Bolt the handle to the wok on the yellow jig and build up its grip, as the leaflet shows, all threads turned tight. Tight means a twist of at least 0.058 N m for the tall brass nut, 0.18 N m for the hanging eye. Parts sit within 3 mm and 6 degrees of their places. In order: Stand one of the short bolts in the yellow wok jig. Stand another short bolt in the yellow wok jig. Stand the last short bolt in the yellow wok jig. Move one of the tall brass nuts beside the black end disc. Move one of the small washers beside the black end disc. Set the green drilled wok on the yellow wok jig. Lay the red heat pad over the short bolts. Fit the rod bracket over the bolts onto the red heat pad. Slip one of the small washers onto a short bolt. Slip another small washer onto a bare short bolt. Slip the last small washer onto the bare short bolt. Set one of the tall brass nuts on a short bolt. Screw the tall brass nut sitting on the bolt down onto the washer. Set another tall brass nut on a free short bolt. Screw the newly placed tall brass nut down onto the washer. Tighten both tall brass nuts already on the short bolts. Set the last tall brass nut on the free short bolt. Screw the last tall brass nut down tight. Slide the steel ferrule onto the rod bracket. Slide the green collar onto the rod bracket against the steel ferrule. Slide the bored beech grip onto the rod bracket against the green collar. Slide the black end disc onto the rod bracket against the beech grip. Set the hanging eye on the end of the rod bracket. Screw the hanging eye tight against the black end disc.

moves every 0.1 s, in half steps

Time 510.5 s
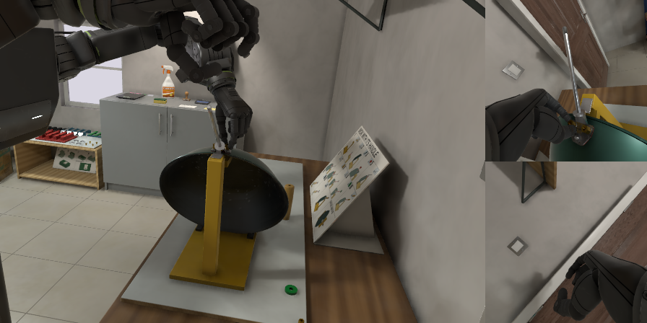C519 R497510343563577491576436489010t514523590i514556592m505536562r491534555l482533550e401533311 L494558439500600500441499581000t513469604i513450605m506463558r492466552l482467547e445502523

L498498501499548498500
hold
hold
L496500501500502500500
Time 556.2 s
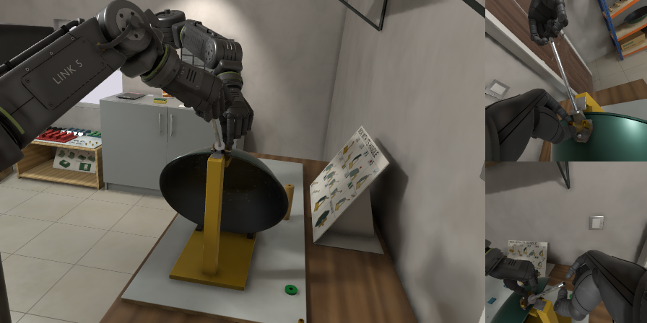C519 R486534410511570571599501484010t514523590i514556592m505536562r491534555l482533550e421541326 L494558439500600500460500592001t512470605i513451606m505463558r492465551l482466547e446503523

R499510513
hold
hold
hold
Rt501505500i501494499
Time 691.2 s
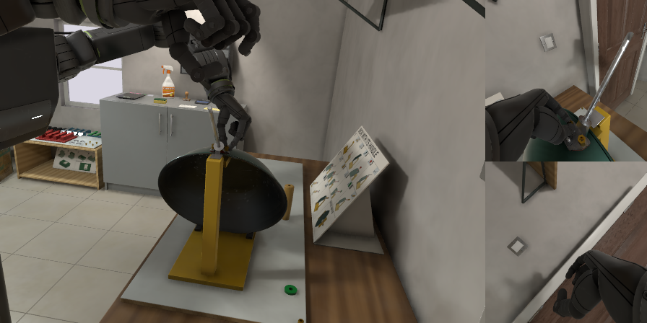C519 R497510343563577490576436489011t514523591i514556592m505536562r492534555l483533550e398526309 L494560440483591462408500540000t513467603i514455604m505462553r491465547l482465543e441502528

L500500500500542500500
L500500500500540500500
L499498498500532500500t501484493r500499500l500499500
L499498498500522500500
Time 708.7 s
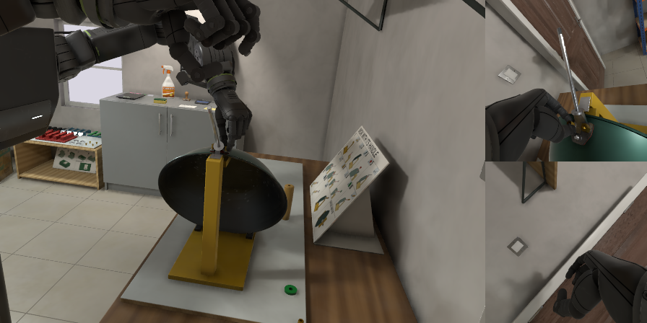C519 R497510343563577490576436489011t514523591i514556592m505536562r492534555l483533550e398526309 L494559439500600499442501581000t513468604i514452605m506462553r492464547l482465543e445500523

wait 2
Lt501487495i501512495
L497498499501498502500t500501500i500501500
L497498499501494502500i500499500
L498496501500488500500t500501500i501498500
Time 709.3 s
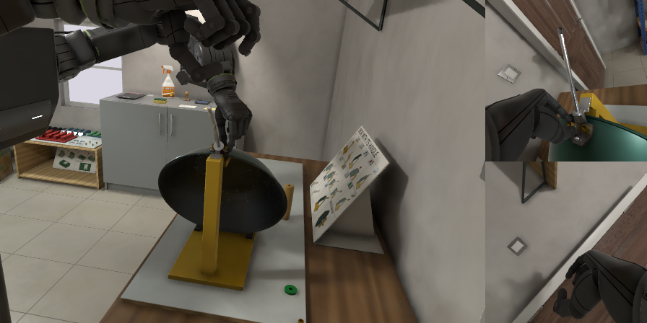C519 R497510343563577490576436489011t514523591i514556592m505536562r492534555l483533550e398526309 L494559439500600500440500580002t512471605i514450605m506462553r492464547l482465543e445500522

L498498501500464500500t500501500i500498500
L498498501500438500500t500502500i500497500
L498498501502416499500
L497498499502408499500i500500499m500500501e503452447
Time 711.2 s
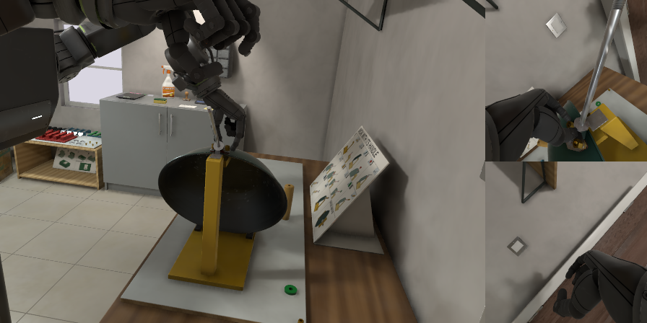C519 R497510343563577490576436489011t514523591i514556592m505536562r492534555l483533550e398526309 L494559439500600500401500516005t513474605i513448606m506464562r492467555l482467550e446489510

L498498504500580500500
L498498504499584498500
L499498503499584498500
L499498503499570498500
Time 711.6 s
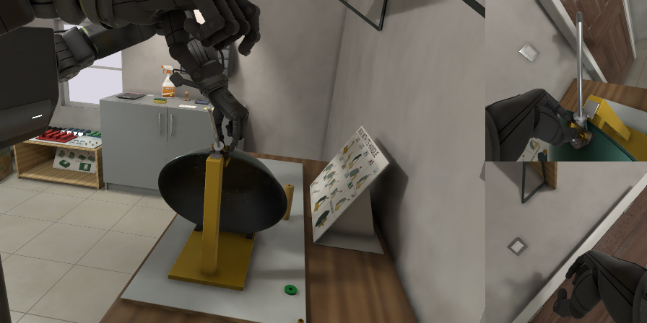C519 R497510343563577490576436489011t514523591i514556592m505536562r492534555l483533550e398526309 L494559439500600500420500559005t513473605i513448606m506464562r492467555l482467550e444494519

L501498502499544498500e501520516
hold
hold
hold
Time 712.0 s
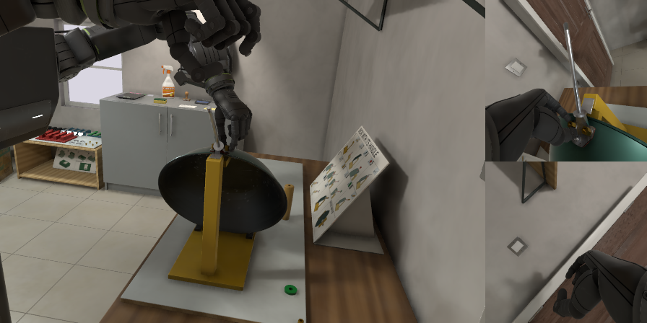C519 R497510343563577490576436489011t514523591i514556592m505536562r492534555l483533550e398526309 L494559439500600500432500574005t513473605i513448606m506464562r492467555l482467550e444496521

hold
hold
hold
Lt500497500i501505500
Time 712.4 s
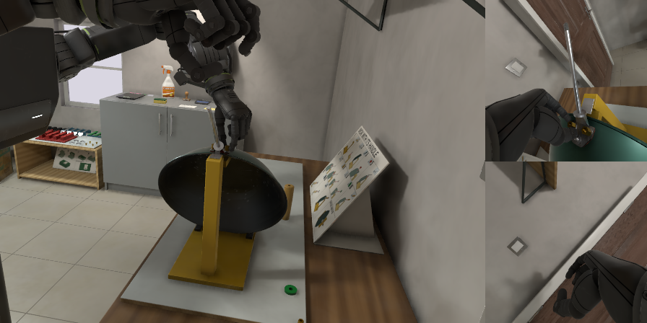C519 R497510343563577490576436489011t514523591i514556592m505536562r492534555l483533550e398526309 L494559439500600500432500574005t513473605i513448606m506464562r492467555l482467550e444496521

L497500502t500494500i501507500
Li501507500
Lt500498499i500505499
Lt501489496i502513495m500500499r500499499l500500499
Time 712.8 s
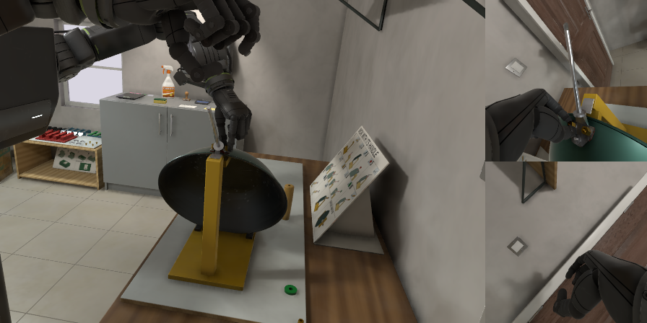C519 R497510343563577490576436489011t514523591i514556592m505536562r492534555l483533550e398526309 L494559439500600500432500574001t512471605i513452607m506464562r492467555l482467550e444496521

Lt502480491i504522489m500500497r500500498l500500498
Lt503475488i505527485r500500497
L497500502i505525486m500500497l501500498
Lt503476489i505525487m500500497r500500498l501499498
Lr500500498
Lm500500497r500500498l500500498
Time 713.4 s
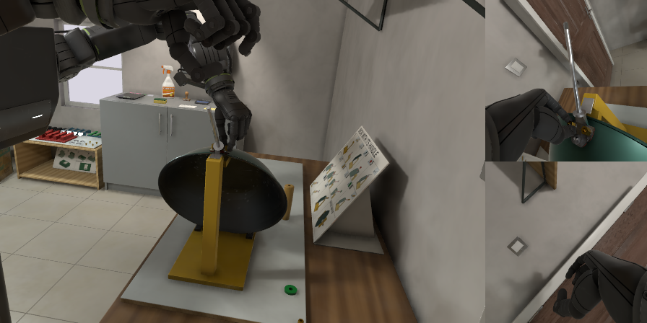C519 R497510343563577490576436489011t514523591i514556592m505536562r492534555l483533550e398526309 L494559439500600500432500574000t513469604i513453606m506463556r492467551l483467546e444496521

hold
L497500502500504500500m500500497r500500498l500500498
L497500502500518500500
L497500502500536500500
L497500502500548500500m500499499r500499498l500499499
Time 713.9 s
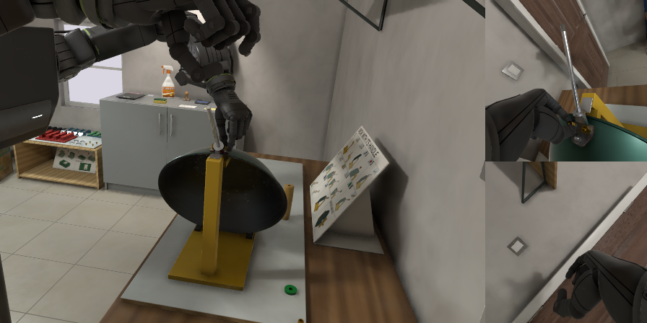C519 R497510343563577490576436489011t514523591i514556592m505536562r492534555l483533550e398526309 L494559439500600500437500577000t513469604i513453606m506463554r492467550l482467544e445498522

L497498502500552500500t502480491i505525487
L497498502498538501500
hold
Lt499479490r499499499l500499499
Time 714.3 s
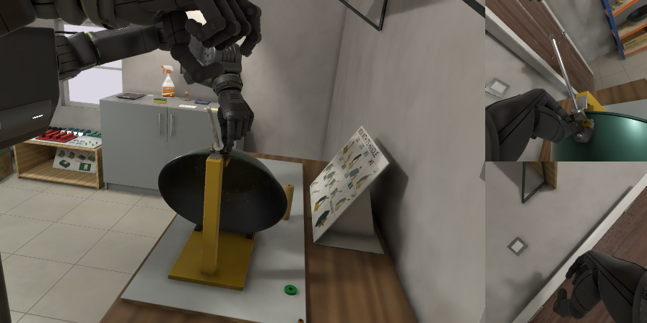C519 R497510343563577490576436489011t514523591i514556592m505536562r492534555l483533550e398526309 L495559439500600500458500591000t516467604i513453606m506462553r492466548l482466543e446504523

L494500502500502500500
hold
L496500501
Lt499489496i503514495
L496498501500498500500t500499500i500501500
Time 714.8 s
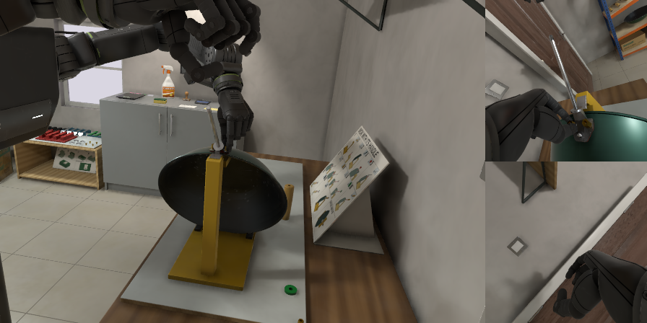C519 R497510343563577490576436489011t514523591i514556592m505536562r492534555l483533550e398526309 L494559439500600500460500592000t516469604i514452606m506462553r491465547l482465543e446504523

L496498501500496500500t500501500i500499500
L496498501500494500500i499499499
L497498499500474500500t500501499i500499499
L498498501500438500500t500502499i499499499e487442480
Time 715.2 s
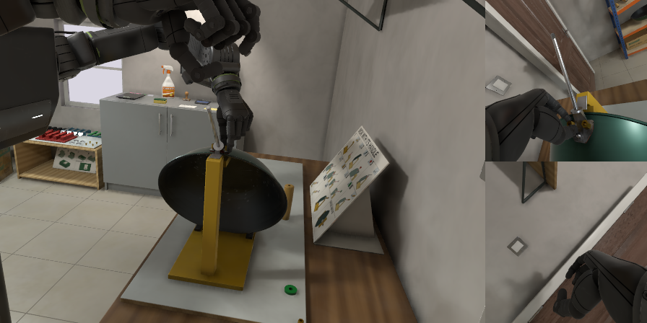C519 R497510343563577490576436489011t514523591i514556592m505536562r492534555l483533550e398526309 L494559439500600500452500588002t516471604i513449606m506462553r491465547l482465543e446503523

L497498502500406500500t500503500i499497500e488434472
L497496502500388500500t500503500i499498500
L497496499500382500500t500501500i500498500
L500496500499380498500t500499500
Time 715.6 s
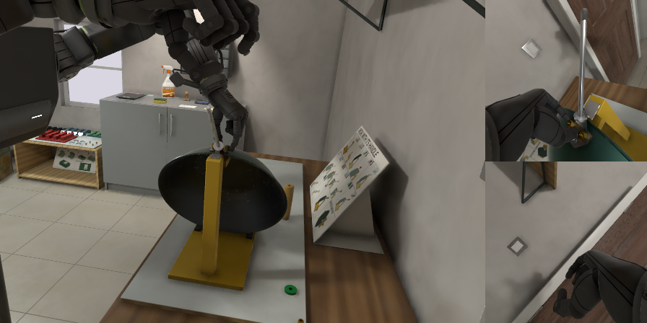C519 R497510343563577490576436489011t514523591i514556592m505536562r492534555l483533550e398526309 L494559439499600500409499542006t516473604i513447606m506462553r491465547l482465543e444493517

L500498500501400497500
L498498501501438497500t499500500m500501504r501502502l500500502
L498498501501472497500t498501501m500501503r501501505l500501503
Lm500502504r500501504l501502505
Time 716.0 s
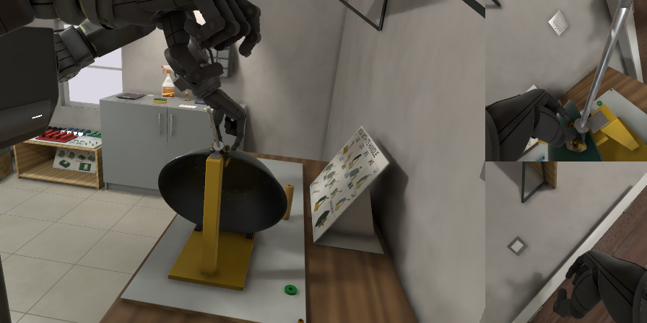C519 R497510343563577490576436489011t514523591i514556592m505536562r492534555l483533550e398526309 L494559439500600500400500508005t514473604i513447606m506463556r492466550l482466545e446489509

Lt498501501i500501500m499500505r500500503l500501503
Lt499500500r500500502
Lm500499504l500500501
Lm500500502r500500502l500500501
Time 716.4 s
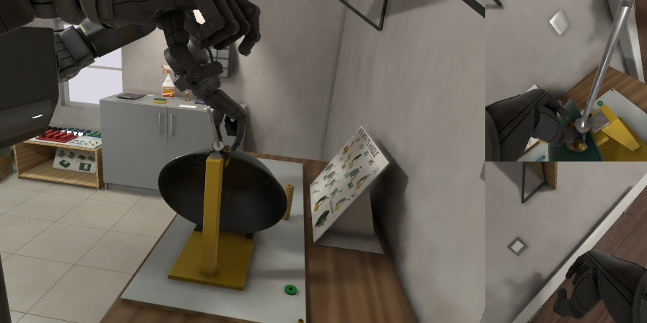C519 R497510343563577490576436489011t514523591i514556592m505536562r492534555l483533550e398526309 L494559439500600500400500508005t513473605i513448606m505464561r492466553l482466548e446489509

Lm500500502l500500501
L497498502t499500500r500500502l500500501
Ll500500501
Ll500500501
L498498504493496500500r500500501l501501502
L497500507481488501500
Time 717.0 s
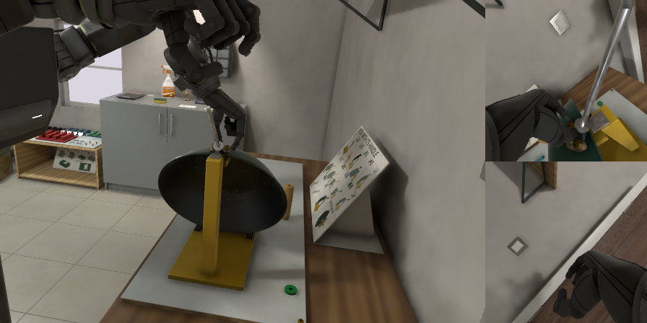C519 R497510343563577490576436489011t514523591i514556592m505536562r492534555l483533550e398526309 L494559439500600498400501507005t512473605i513448606m505464562r492466555l482467550e446489509

L497500507471480500500
L497500509465474502500
L496500508464474500500
L496502508463474498500
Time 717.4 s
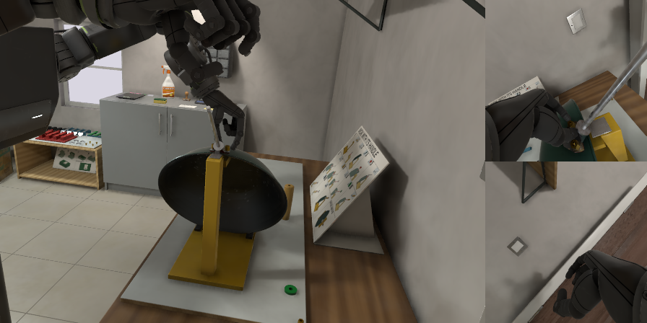C519 R497510343563577490576436489011t514523591i514556592m505536562r492534555l483533550e398526309 L494559440501598481400500494005t512473605i513448606m505464562r492466556l483467550e445492515

L496502508463474496500
L496504508462472494500e493526533
L494502506469478494500
L496502505481486496500
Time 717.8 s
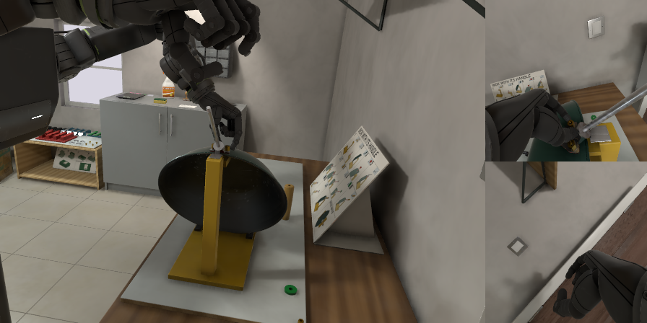C519 R497510343563577490576436489011t514523591i514556592m505536562r492534555l483533550e398526309 L494559440508592462402500479005t512473604i513448606m505464562r492466556l483467550e444497521

Lt500501500
hold
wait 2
L499502498t500495500i500506500
hold
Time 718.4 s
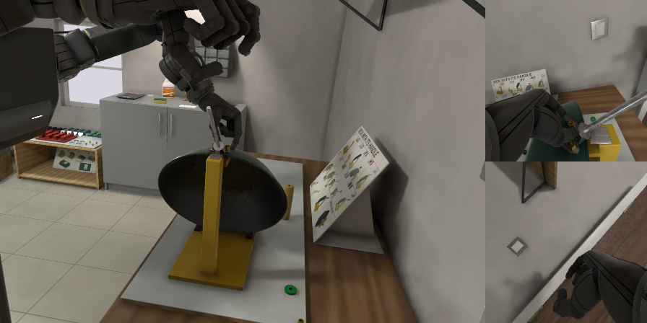C519 R497510343563577490576436489011t514523591i514556592m505536562r492534555l483533550e398526309 L494559440510591459403500476004t512473604i513448606m505464562r492466556l483467550e444498522

Li501506500
Lt500495500i500501499
Lt500495499i501508498l500500499
Lt501489496i502514495m500500498r500500498l500500498
Lt502483493i504521492m500500497
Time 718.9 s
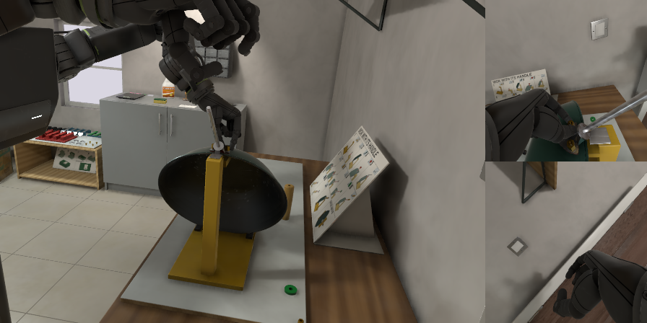C519 R497510343563577490576436489011t514523591i514556592m505536562r492534555l483533550e398526309 L494559440510591459403500476000t513470605i513452606m505464561r492466555l482467549e444498522

Lt502482492i504520491r500500497l501500498
L497502499i504520491m500500497l501500498
L497502499500502500500r500500498
L497502499500512500500m500500497r500500498l500500498
L500500500500522500500
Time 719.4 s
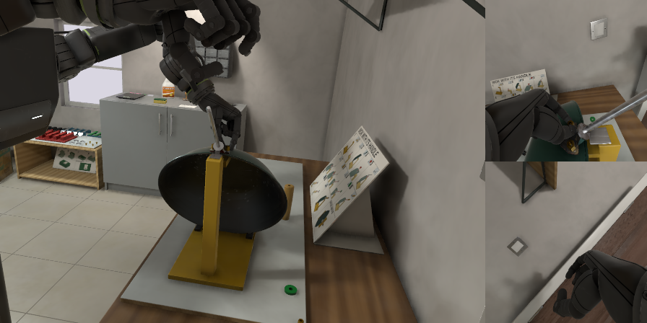C519 R497510343563577490576436489011t514523591i514556592m505536562r492534555l483533550e398526309 L494559440509591459402500478000t513469604i513452606m505463558r492467552l483467547e444498522

L500500500500528500500m500500497r500500498l500500498
L500500500502532499500
L500500500499532498500t501482493m500500498r500500498l500499498
L500500500499532498500t500484494i503518493m500500498r500499498e492502513
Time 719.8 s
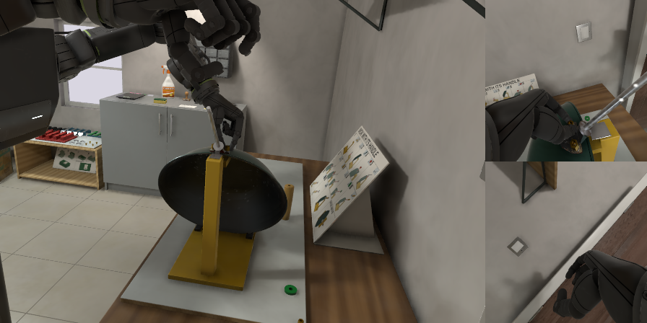C519 R497510343563577490576436489011t514523591i514556592m505536562r492534555l483533550e398526309 L494559440502591458400500495000t514470604i513453606m505463555r492467550l482467545e443499525

L500500500500532500500t500482493i504520492
L499500498500532500500t499482493m500499498l500499499
L499500498500522500500r499499499
L499498498499512498500
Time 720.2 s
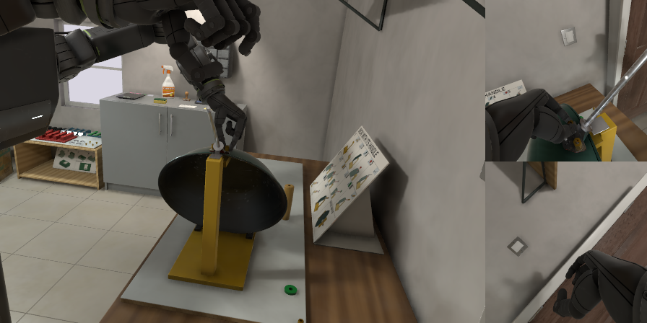C519 R497510343563577490576436489011t514523591i514556592m505536562r492534555l483533550e398526309 L494560440495591458401500513000t515468604i513453606m505462553r492466548l482466543e441499527

Li504519491l500499499
Lr500499499
L497500499t498482493
hold
L497500499500508500500
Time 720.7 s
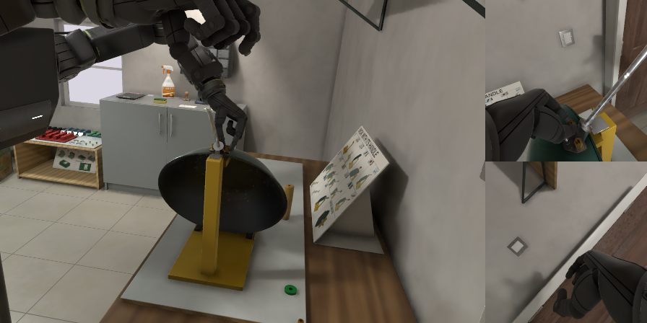C519 R497510343563577490576436489011t514523591i514556592m505536562r492534555l483533550e398526309 L494559440495591458401501514000t515470605i513453606m505462553r492464547l482465542e441499527

L497500499501520502500e503516505
L500500500501530502500
L500500500500536500500
L500500500499532498500
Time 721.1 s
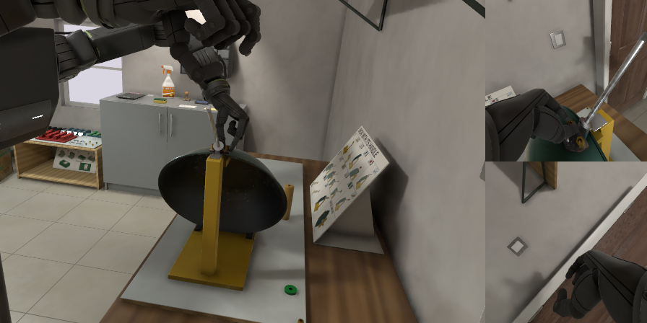C519 R497510343563577490576436489011t514523591i514556592m505536562r492534555l483533550e398526309 L494559440489591459403500525000t515470605i513452606m505462553r492464547l482465542e441502528

hold
hold
L499500506500502500500
L500500507
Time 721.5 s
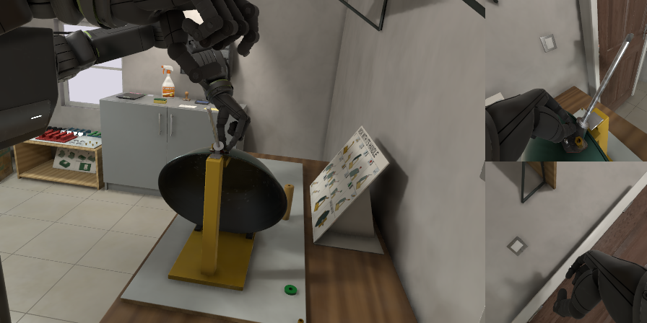C519 R497510343563577490576436489011t514523591i514556592m505536562r492534555l483533550e398526309 L494559439485591461407500537000t514467604i514455605m505462553r492464547l482465542e442503529

hold
L499500506500500500500
hold
L499500506
hold
Lt498486494i503515494
Lt499494498i501506498
Lt500501500i500499500
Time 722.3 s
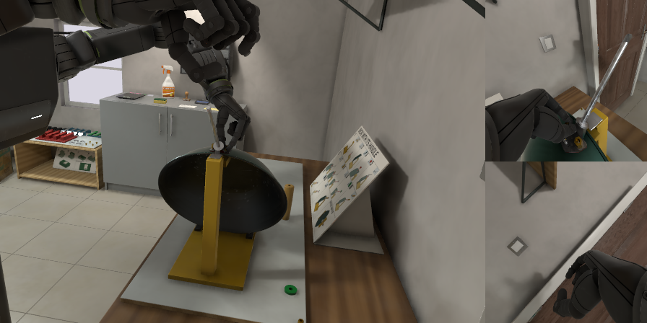C519 R497510343563577490576436489011t514523591i514556592m505536562r492534555l483533550e398526309 L494559438485591461407500537000t514468604i514455605m505462553r492464547l482465542e442503529

Lt500501500
Lt500502500i500499500
Li500499500
Lt499504500i499497499
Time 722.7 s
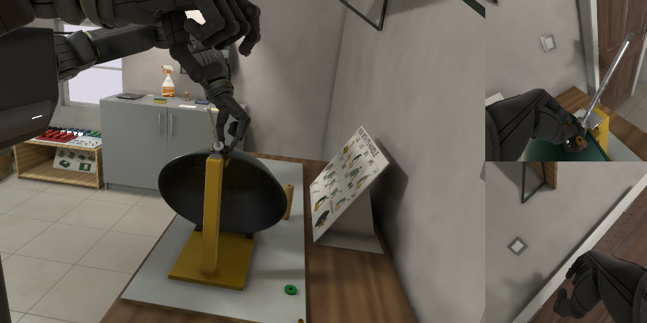C519 R497510343563577490576436489011t514523591i514556592m505536562r492534555l483533550e398526309 L494559439485591461407500537001t515470604i514452606m505462553r492464547l482465542e442503529

Li499497499
Lt498504500i499497499
hold
Lt498503500i500500501
Li500501500
Li500501500
